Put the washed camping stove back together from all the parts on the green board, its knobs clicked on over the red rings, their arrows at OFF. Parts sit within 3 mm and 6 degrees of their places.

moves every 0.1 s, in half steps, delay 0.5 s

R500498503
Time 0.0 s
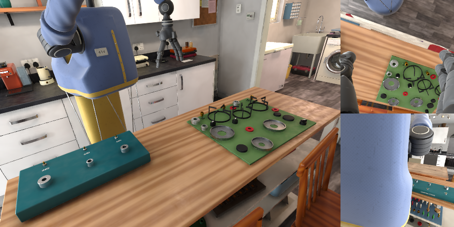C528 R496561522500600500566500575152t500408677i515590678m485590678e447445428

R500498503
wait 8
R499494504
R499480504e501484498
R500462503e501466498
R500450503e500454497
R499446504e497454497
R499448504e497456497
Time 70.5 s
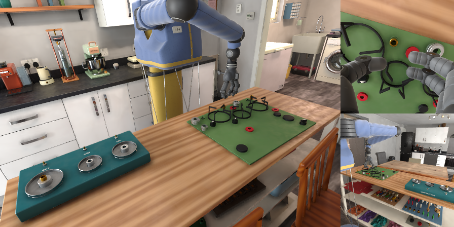C528 R587622524499600500572501569035t500470659i515528660m485528660e512495455

R589506566501506498500e592470572
R588510563e583488567
R586520562499502497500e574518563
R579532557499502497500e567536560
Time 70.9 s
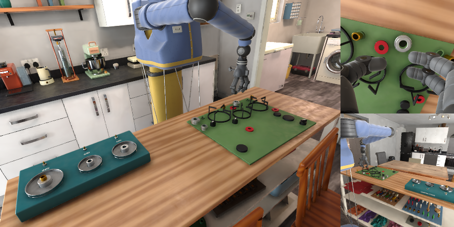C528 R607622537499600500576501565035t500470659i515528660m485528660e534497465

R559542545e550542545
R536544528e529538527
R514538513
R503526503
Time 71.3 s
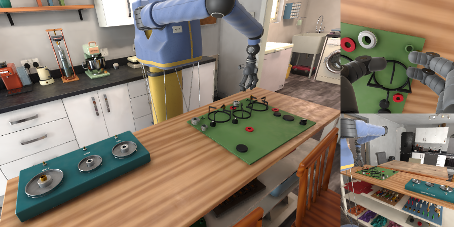C528 R626624551499600500578501563035t500470659i515528660m485528660e554494480

hold
R497502501
hold
hold
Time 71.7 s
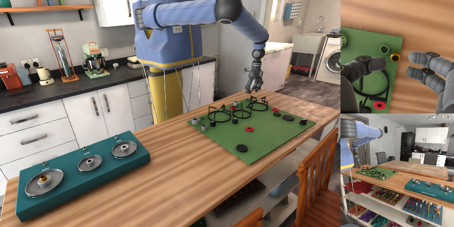C528 R637633559499600500579501562035t500470659i515528660m485528660e565502491

hold
hold
hold
R497498501
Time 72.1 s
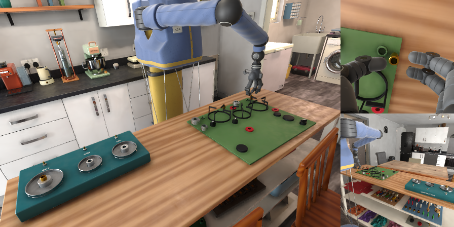C528 R637636559500600500579500562035t500470659i515528660m485528660e566504492

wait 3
R495500496
R492502489
R493500490
hold
hold
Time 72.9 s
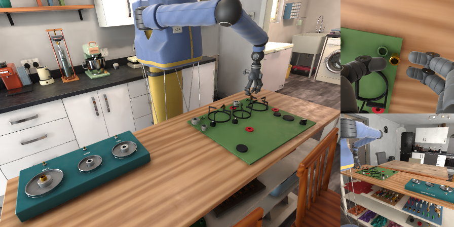C528 R637636559500600500579500562035t500470659i515528660m485528660e566504491

hold
R500506504t500507500i500495500m500495500
R498512504
R499516502i500495500m500495500
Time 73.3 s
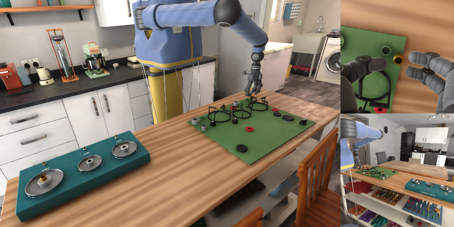C528 R636636557500600500579500562035t500470659i515528660m485528660e565505490

R499516502t500503500i500495500m500495500
R499512502i500495500m500495500
R499506502t500502500i500495500m500495500
R499502502t500503500i500495500m500495500
Rt500504500i500495500m500495500
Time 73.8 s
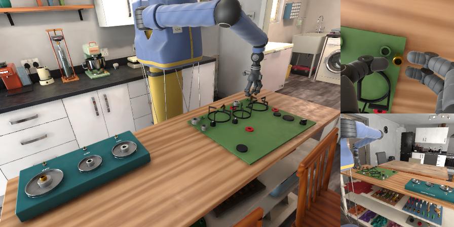C528 R636638557500600500579500562027t500475659i515525660m485525660e565506490

Rt500504500i500495500m500494500
Rt500499500i500495500m500499500
Ri500495500
Rt500502498i500499499m500497498
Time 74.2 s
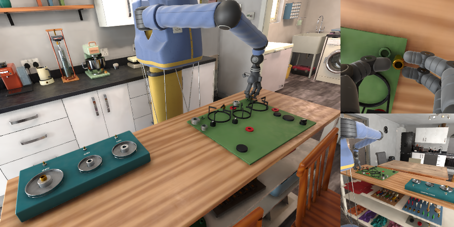C528 R636640557500600500579500562018t500478659i515519660m485519660e565508491

Rt500506497i500499498m500495498
Rt500508496i500497497m500494497
Rt500506497
R499496502t500505498i500495498m500494497
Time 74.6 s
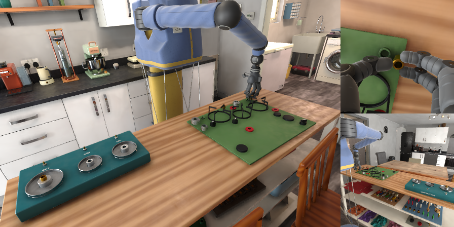C528 R636641557500600500579500562011t500481660i515513660m485515661e565508491

R499490502
R499476502m500493497
R498460499i500496498e494470493
R486438491e483454483
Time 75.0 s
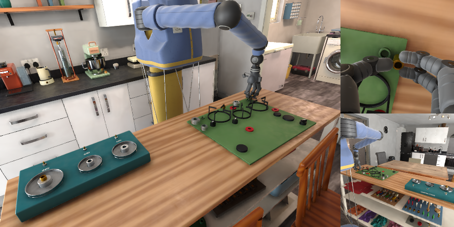C528 R636641557500600500579500562009t500482658i515512659m485514660e565508491

R471422482e468450470
R447424467t500505498e446448451
R428440451502500501500t500506497i500495497m500492496e428454438
R417454442t500507497i500494497e417464433
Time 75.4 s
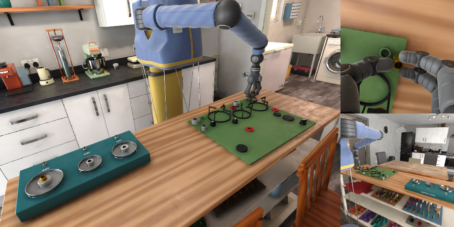C528 R636638557500600500579500562008t500482658i515512660m485514660e564504490

R410468438502500501500m500491495e410478432
R407482439e409486435
R408490437e403484437
R408494437t500506498i500495498m500492496e405490444
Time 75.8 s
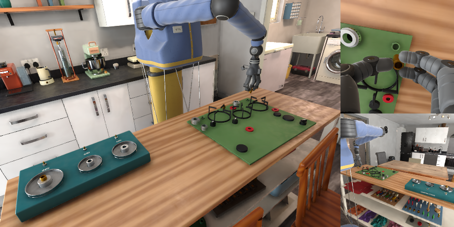C528 R630625553500600500579500562008t500482658i515512660m485514661e558496484

R408496437500500500500t500505498i500496498m500493496e397496446
R408498437e397496452
R408500437e391496454
R409498440e388496457
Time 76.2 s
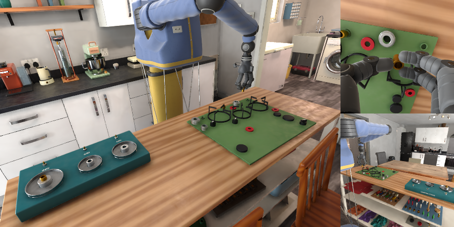C528 R611617540501600501578499562008t500482658i515512660m485514661e539489470

R410496438e383496461
R410498438e383496467
R410498438502500501500e376498473
R408496437e372496480
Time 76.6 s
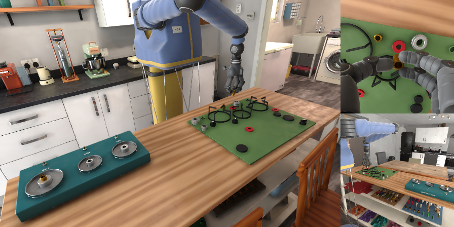C528 R591617525502600501578498562008t500482658i515511660m485514661e517487458

R408498437e374498486
R407498439e372502491
R410496438e367502496
R410498438e367504502
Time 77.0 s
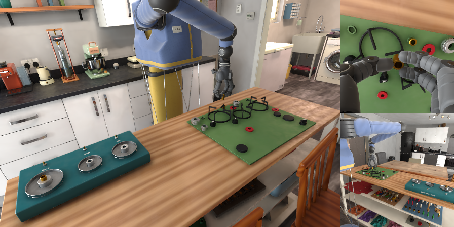C528 R569617510502600501578497562008t500482658i515512660m485514661e486486449

R408498437500500500500t500504499e367504511
R408498437e371504517
R408498437e373506522
R410496438e379508528
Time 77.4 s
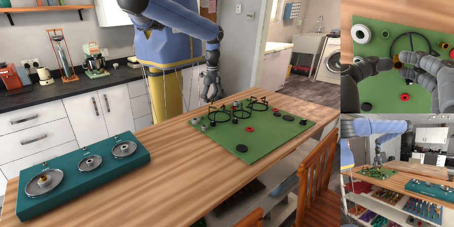C528 R552617497503600502578497562008t500482658i515511660m485514661e465485447

R410498438e384512532
R410496438500502500500e383512538
R409498440t500505498m500492495e390514542
R408498437500500500500m500493495e393516545
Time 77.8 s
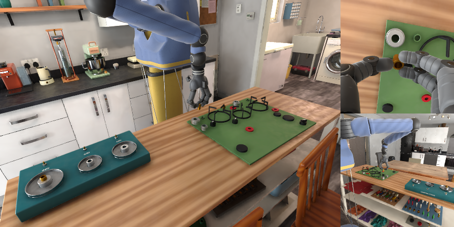C528 R532617483503600502578496562008t500482658i515511660m485514661e437486449

R410496438m500492495e401518547
R410496438e407518547
R410498438t500506498i500495497e419518546
R410498438t500505498i500496497e426520545
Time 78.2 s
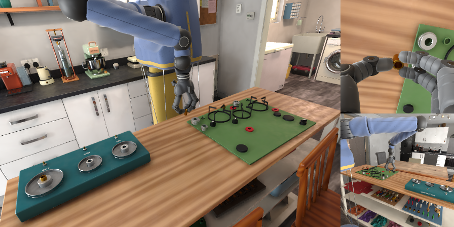C528 R512617469504600503579496562008t500482658i515511660m485514661e411487456

R410496438500500500500t500506498e432520546
R410496438t500507497i500495497m500491494
R410496438t500506498m500492495
R408498437t500506497m500491494
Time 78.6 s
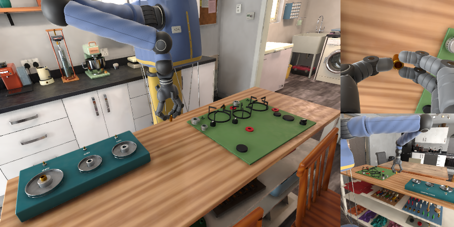C528 R492617455504600503578495562008t500482658i515511660m485514660e390491466

R410498438t500507497
R410496438e469510528
R410496438
R411496436500500500500
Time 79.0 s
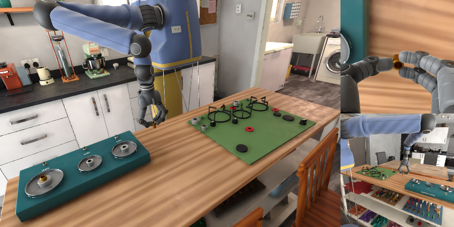C528 R473617441505600504578494562008t500482658i515511660m485514660e374495476

R410498438
R408498437
R410498438
R410500438
